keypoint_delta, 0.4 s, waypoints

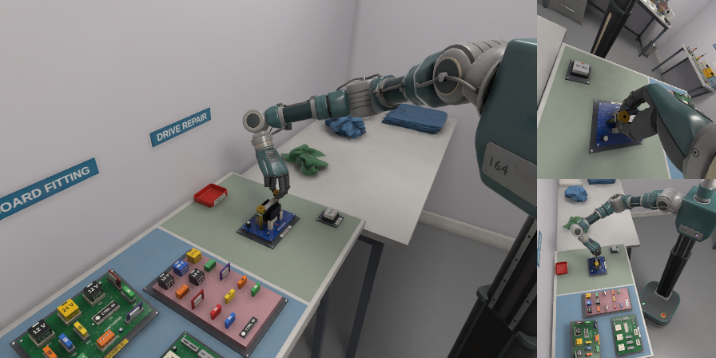R 31 576 849, -1 100 0, 51 1 -86, 18, tips 15 31 124, 24 64 125, 6 63 126, -10 42 56, -22 42 51. Base. Camera 681, 0 53 85, 100 -1 0

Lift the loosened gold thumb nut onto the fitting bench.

R499491502503500481499500516t500518494i498491497m500492497r500500501l500500500 B500500500
